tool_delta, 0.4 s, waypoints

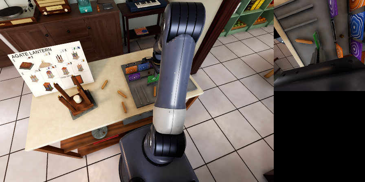R 128 643 552, 0 100 1, -33 -1 95, 4. Base. Camera 757, 0 84 55, 100 0 0

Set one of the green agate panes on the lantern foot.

R619492402500499493496 B500500500
